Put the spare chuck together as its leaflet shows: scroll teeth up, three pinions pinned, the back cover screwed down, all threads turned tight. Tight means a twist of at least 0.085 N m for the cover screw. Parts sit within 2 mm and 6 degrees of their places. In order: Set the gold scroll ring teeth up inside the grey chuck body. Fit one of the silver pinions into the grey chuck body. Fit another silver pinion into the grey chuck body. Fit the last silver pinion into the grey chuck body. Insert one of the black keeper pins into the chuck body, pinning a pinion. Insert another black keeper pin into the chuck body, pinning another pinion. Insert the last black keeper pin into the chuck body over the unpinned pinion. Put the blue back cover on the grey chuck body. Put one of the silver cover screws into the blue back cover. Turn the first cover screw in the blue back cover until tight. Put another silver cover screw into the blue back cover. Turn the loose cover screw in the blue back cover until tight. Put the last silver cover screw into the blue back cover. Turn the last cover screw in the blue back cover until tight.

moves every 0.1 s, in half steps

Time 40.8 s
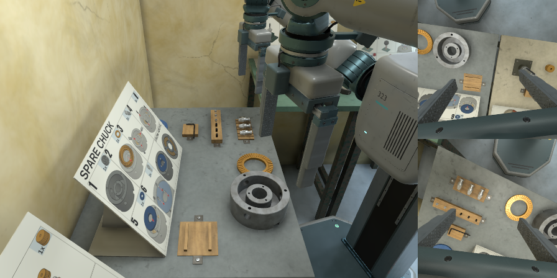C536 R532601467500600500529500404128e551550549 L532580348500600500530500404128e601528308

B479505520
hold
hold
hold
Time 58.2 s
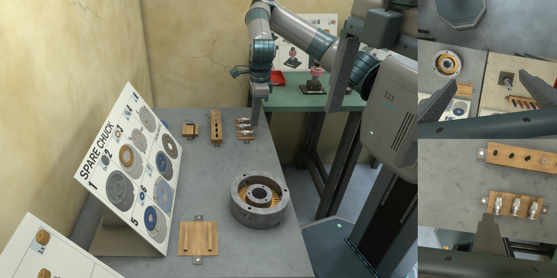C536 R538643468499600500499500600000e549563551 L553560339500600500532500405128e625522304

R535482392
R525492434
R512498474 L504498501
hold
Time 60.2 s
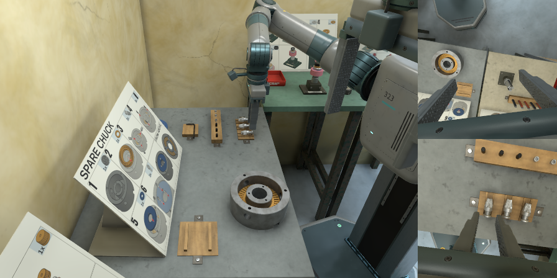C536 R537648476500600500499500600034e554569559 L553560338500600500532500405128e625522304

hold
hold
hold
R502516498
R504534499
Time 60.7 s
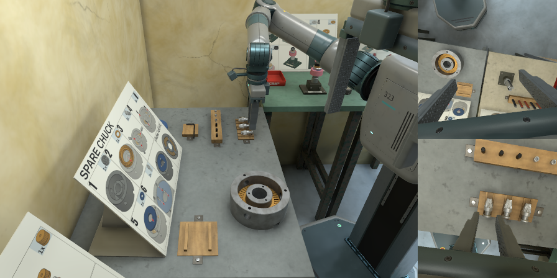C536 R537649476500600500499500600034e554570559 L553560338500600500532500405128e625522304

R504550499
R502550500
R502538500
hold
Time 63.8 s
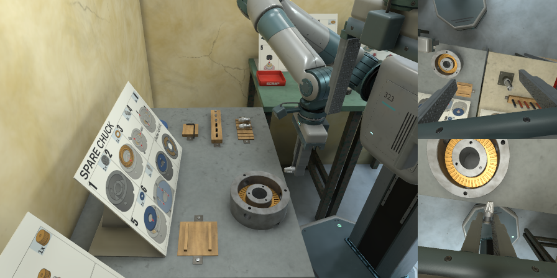C536 R560639401500600501499499600019e534541475 L553560338500600500532500405128e625522304

R524528418
R510554454
R501566482
R497562496
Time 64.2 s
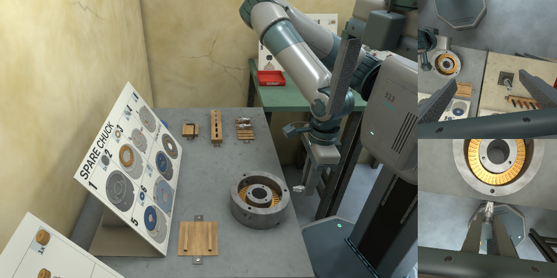C536 R563645390500600501499499600019e534544463 L553560338500600500532500405128e625522304

R498540500
R500520502
hold
hold
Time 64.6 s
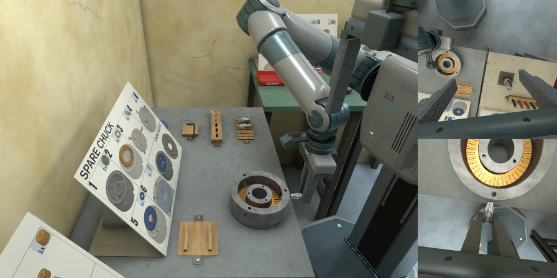C536 R563651390500600500499500600019e533547461 L553560338500600500532500405128e625522304

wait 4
R501498504
hold
hold
R499498504
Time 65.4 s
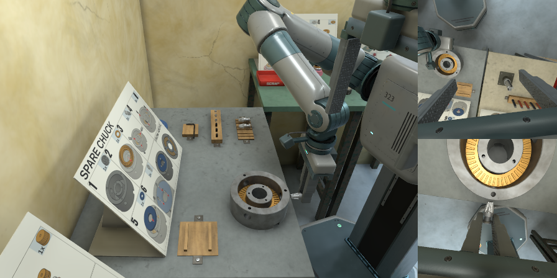C536 R563651390500600500499500600019e533547461 L553560338500600500532500405128e625522304

R495498507
R489498508
R487498506
R486498504
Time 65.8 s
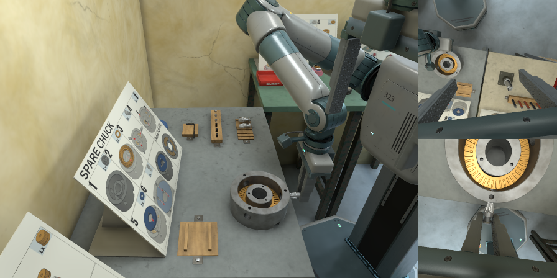C536 R561651391500600500499500600019e532548463 L553560338500600500532500405128e625522304

R486498502
R486498502
R486498502
R486498502
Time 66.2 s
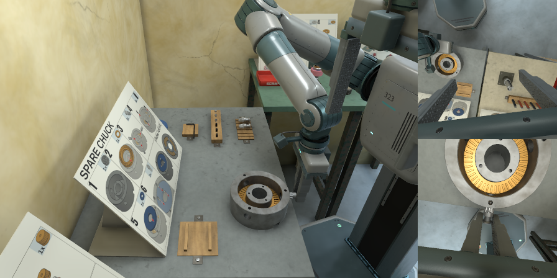C536 R559651391500600500499500600019e532548464 L553560338500600500532500405128e625522304

R486498502
R484498502
R484498504
R484498504
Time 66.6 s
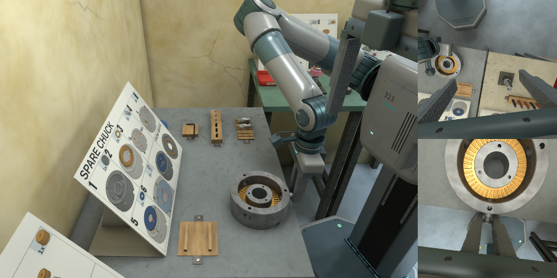C536 R556651391500600500499500600019e531549465 L553560338500600500532500405128e625522304

R486498504
hold
R495498505
hold
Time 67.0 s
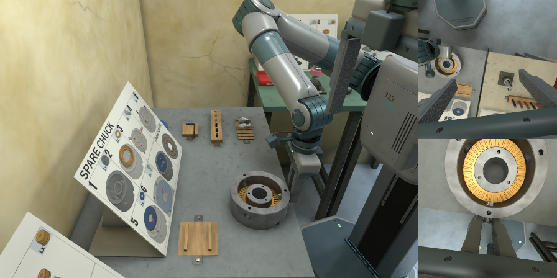C536 R554651391500600500499500600019e531550466 L553560338500600500532500405128e625522304

hold
R499498504500500500510
R501498504500500500508
hold
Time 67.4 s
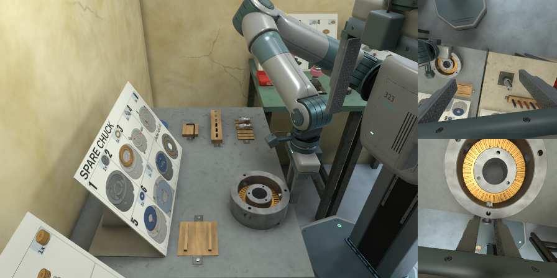C536 R554651391501600500499500600027e530550466 L553560338500600500532500405128e625522304

hold
hold
R510498503
R520500501
R531498502
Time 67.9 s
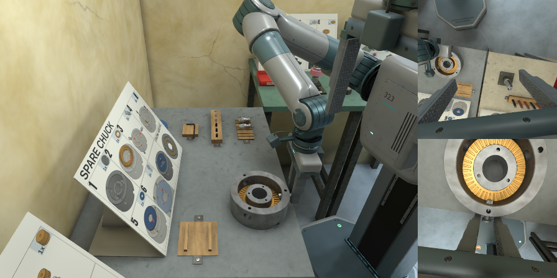C536 R556651391500600500499500600027e531550465 L553560338500600500532500405128e625522304

R533498501
R527498502
hold
hold
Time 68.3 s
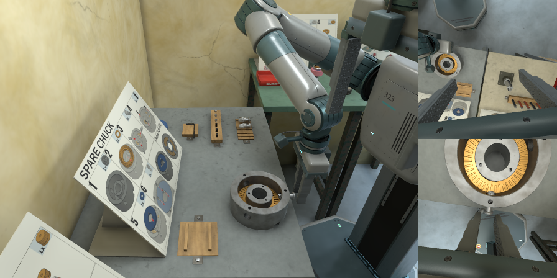C536 R560651391500600500499500600027e532549464 L553560338500600500532500405128e625522304

R505500503500500500481
hold
R502498502
hold
hold
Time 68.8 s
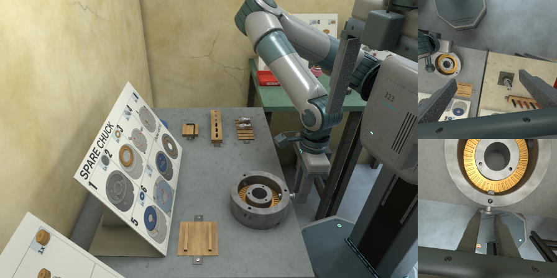C536 R560651391500600500499500600023e532549463 L553560338500600500532500405128e625522304

hold
hold
R492498503
R482500503
R472500502
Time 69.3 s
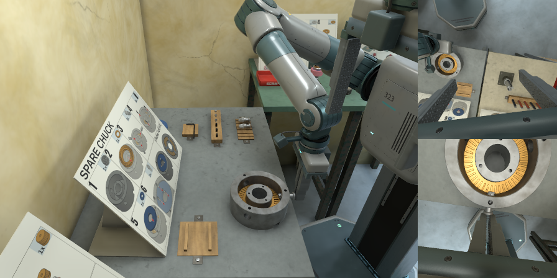C536 R559651391500600500499500600006e531549464 L553560338500600500532500405128e625522304

R466500503e495506511
R470498502e497504508
Re499502506
hold
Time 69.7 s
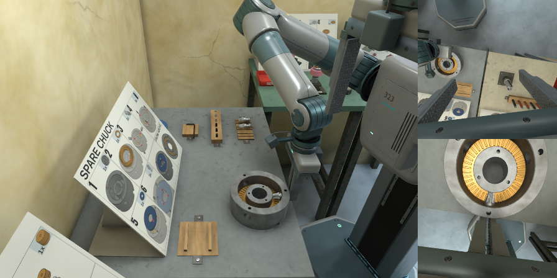C536 R555651391501600500499500600006e531549465 L553560338500600500532500405128e625522304

hold
hold
R507490503
R516478502
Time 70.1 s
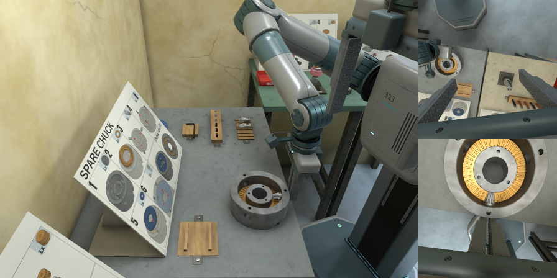C536 R555651391501600500499500600005e531549465 L553560338500600500532500405128e625522304

R519450505
R514428514500500502504
R502428542
R489446578500500500503
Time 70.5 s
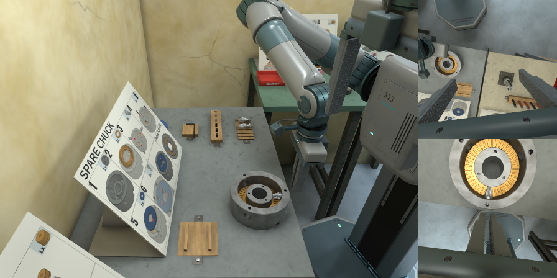C536 R556642393500600500499500600009e533544469 L553560338500600500532500405128e625522304

R480474614
R472492639500502498504
R469502652e501514658
R470506658500502500503e510520666
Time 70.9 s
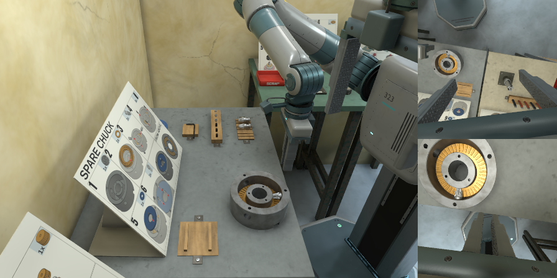C536 R552639412500600499500501600016e533544491 L553560338500600500532500405128e625522304

R472506658e520526667
R472508658502500500504e529536670
R472508658e539544670
R471508660502500500503e551552670
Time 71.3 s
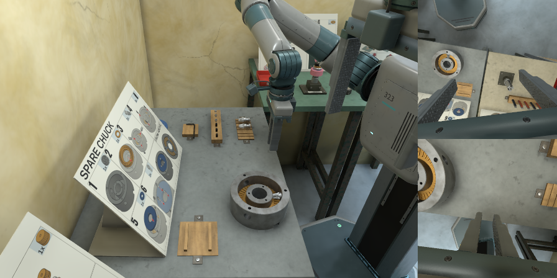C536 R547640437500600499500501600023e536548519 L553560338500600500532500405128e625522304

R470508658
R470506658502500502504
R470506658
R470508656e590582645
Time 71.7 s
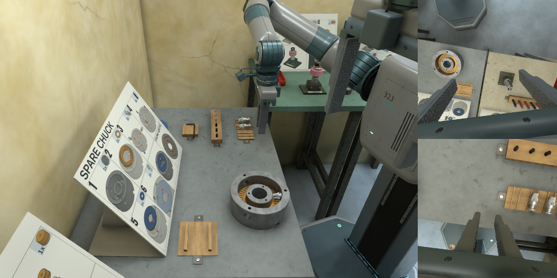C536 R541641463500600499500501600030e547559547 L553560338500600500532500405128e625522304

R471512650502502500500e594584630
R475518635
R482526600
R489534562502500502503
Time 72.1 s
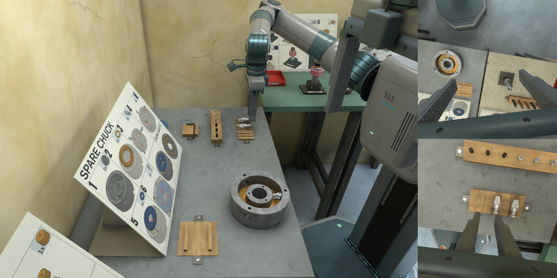C536 R537644485501600499501501600030e561573566 L553560339500600500532500405128e625523304

R494528531
hold
hold
R502498500
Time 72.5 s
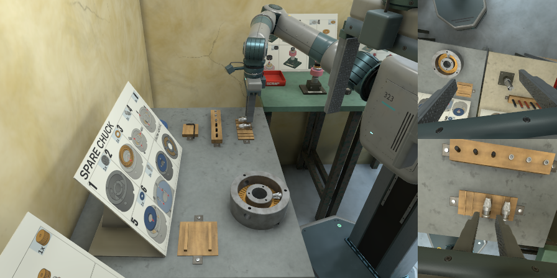C536 R536648489500600500500500600033e564577569 L553560338500600500532500405128e625523304

hold
hold
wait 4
R503498495
hold
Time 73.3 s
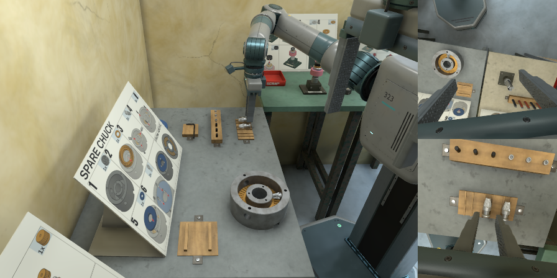C536 R536648488500600500501500600033e563577569 L553560338500600500532500405128e625523304

hold
hold
hold
R502516500
R502534500
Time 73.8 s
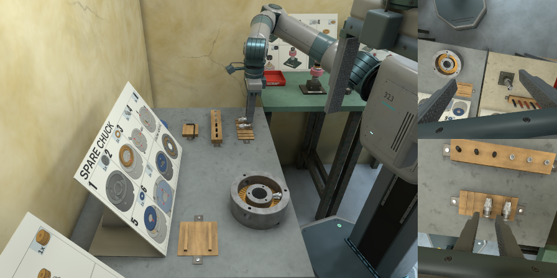C536 R536648488500600500500500600033e563577569 L553560338500600500532500405128e625523304

R502550498500498500500e487526496
R504552497
R502538498500498500500
hold
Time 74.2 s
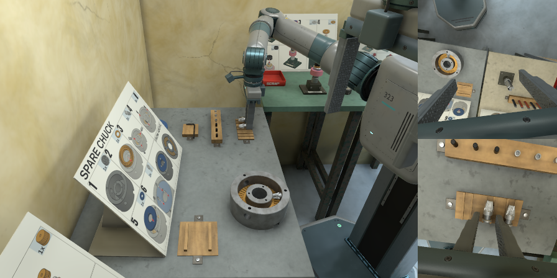C536 R536656488500600500500500600033e562581568 L553560338500600500532500405128e625523304

hold
hold
hold
R502498500500500500467
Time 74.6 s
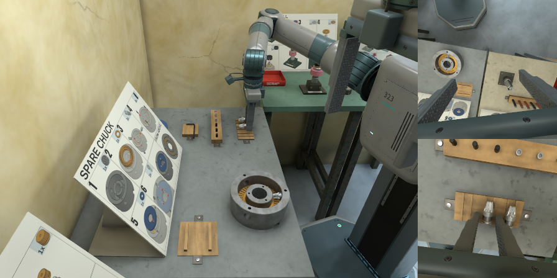C536 R536657488500600500499500600033e561581568 L553560338500600500532500405128e625523304

hold
hold
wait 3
R502482498
R501464496500496500500
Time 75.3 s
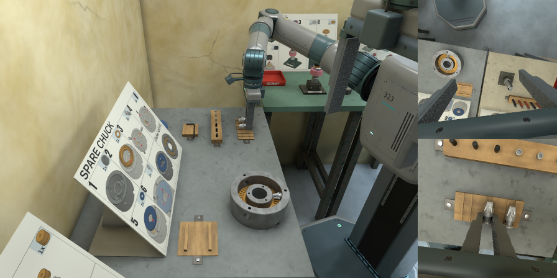C536 R536657488500600500499500600019e562581568 L553560338500600500532500405128e625523304

R497440480500484500500
R493428463500468500500
R483438436500446500500
R476456415500428500500
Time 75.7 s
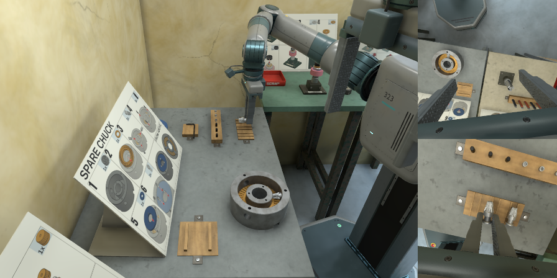C536 R534648483500600500485500599019e558576565 L553560339500600500532500405128e625522304

R472478403500418500500e422446410
R471490397500412500500e422454404
R471496395500412500500e423462400
R473498395498410500500e429474401
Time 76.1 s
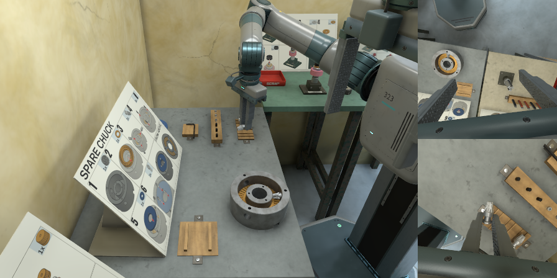C536 R530645467501600501442500581019e546568550 L553560338500600500532500405128e625522304

R471498397498410500500e433482403
R471498397498410500500e440486406
R471498397498412502500
R471498397498412502500
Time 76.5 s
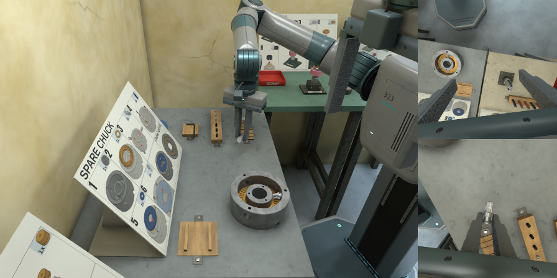C536 R525645451501600501410500544019e536565534 L553560338500600500532500405128e625522304

R471498395498410500500
R469498397498410500500
R469498397498410500500e459504399
R471500399498412500500
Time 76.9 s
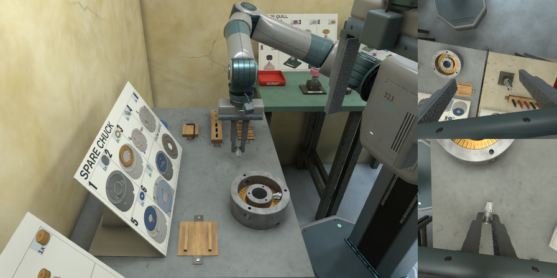C536 R520645434501600501400501495019e528565517 L553560338500600500532500405128e625522304

R474504403498416500500
R477512412498426500500
R487524437498448502500
R494532460498470502500
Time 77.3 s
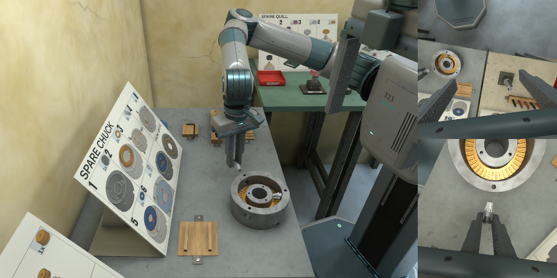C536 R516647420501600500411501455019e524568503 L553560338500600500532500405128e625522304

R499526482
hold
R502504500500498500500
hold
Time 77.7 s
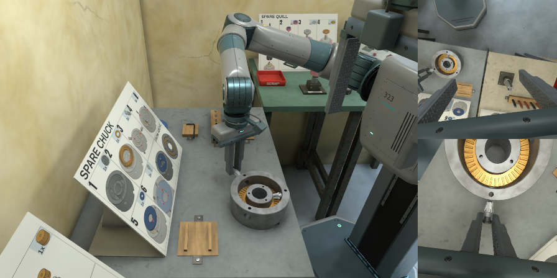C536 R516650417500600500414500450019e523570501 L553560338500600500532500405128e625522304

hold
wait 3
R503498504
hold
hold
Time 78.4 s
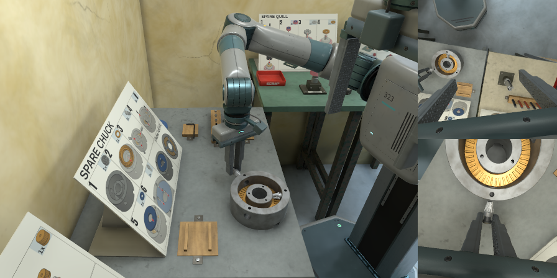C536 R516651418500600500414500449019e523570501 L553560338500600500532500405128e625522304

R500498502
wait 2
R504498497
R505498495
R509498491
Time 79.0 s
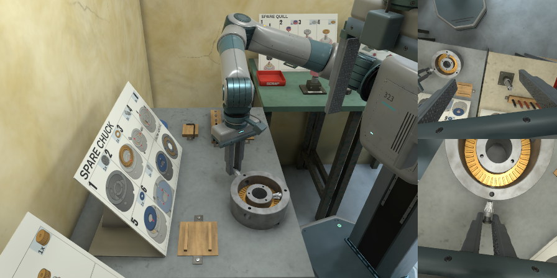C536 R516651417500600500414500449019e523570501 L553560338500600500532500405128e625522304

R508498489
R510498486
R510498486
R510498486
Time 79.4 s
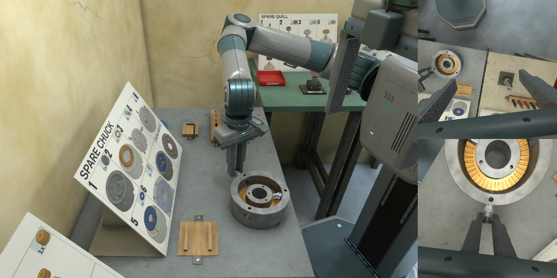C536 R517651415500600500414500449019e522570499 L553560338500600500532500405128e625522304

R510498486
R508498489
R508498489
R508498489
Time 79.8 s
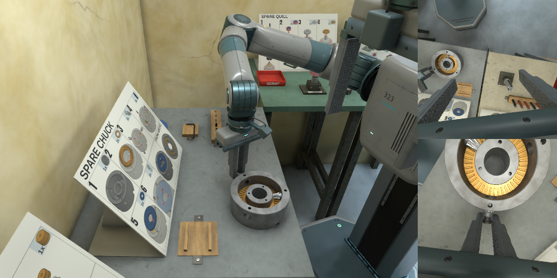C536 R518651413500600500414500449019e522570497 L553560338500600500532500405128e625522304

R510498486
R510498486
R510498486
hold
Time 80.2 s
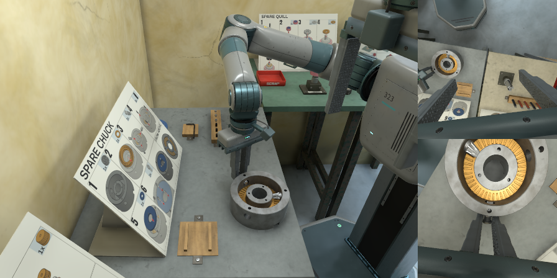C536 R520651411500600500414500449019e522569495 L553560338500600500532500405128e625522304

hold
hold
hold
R502500502500500500510
R502500502500500500508
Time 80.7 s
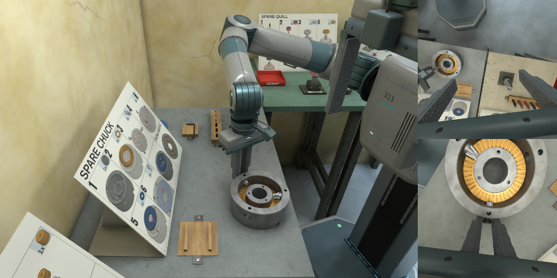C536 R520651410500600500414500449025e522569494 L553560338500600500532500405128e625522304

hold
R500498502
R499498506
R494498515
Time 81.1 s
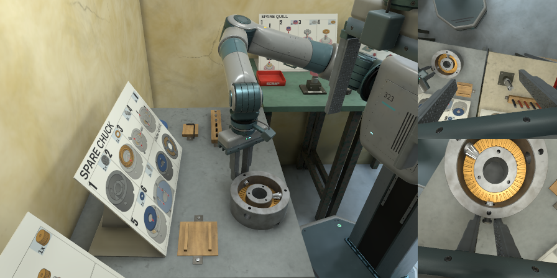C536 R520651411500600500414500449027e522570494 L553560338500600500532500405128e625522304

R489498524
R486498528e503498524
R488498526
hold
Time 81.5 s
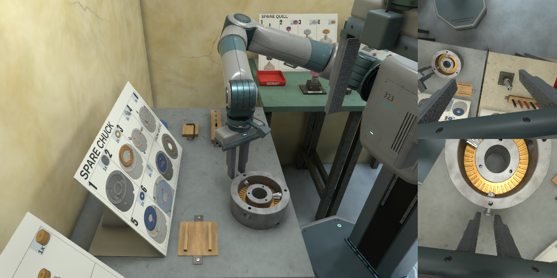C536 R518651415500600500414500449027e522569498 L553560338500600500532500405128e625522304

hold
hold
R500498502500500500481
hold
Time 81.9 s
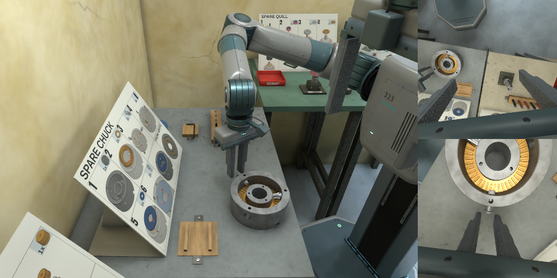C536 R517651415500600500414501449011e523569499 L553560338500600500532500405128e625522304

hold
hold
R506498497
R510498488
R515498478
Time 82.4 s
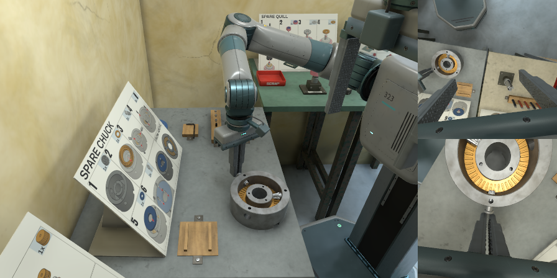C536 R517651415501600500414501449006e523569498 L553560338500600500532500405128e625522304

R518498469
R518498471
R513498480
hold
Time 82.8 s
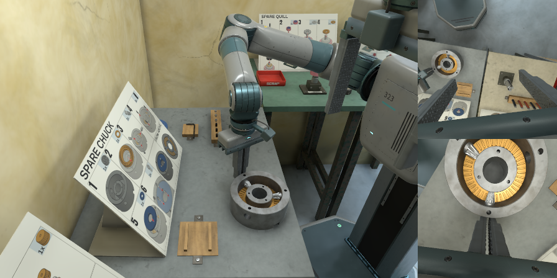C536 R520651410500600501414501449006e522569494 L553560338500600500532500405128e625522304

hold
hold
hold
R499490508
R495480521498502500503
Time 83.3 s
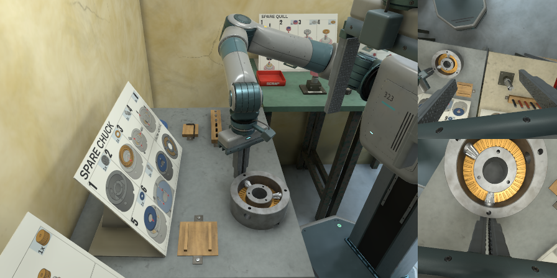C536 R520651410500600500414501450006e522569494 L553560338500600500532500405128e625522304

R495466537500514502500
R504458554500528500503
R513464579500550500500
R523476602500568500504e530476597
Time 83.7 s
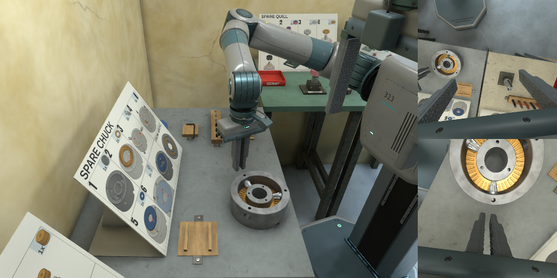C536 R520645417500600500408500461010e524566502 L553560338500600500532500405128e625522304

R527490619500580500500
R530494625500586500503
R530496627500588500500
R530496625500588500503
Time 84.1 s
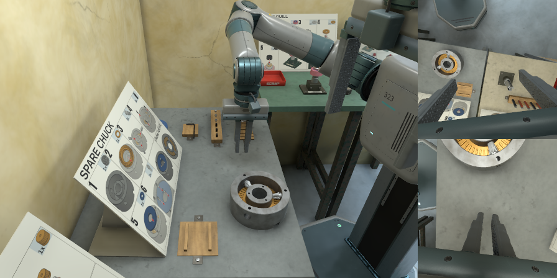C536 R524644437500600499400500505017e530564521 L553560338500600500532500405128e625522304

R530498627502588498500e557506617
R530496625502588498503
R530496627502588498500
R530496625502588500503
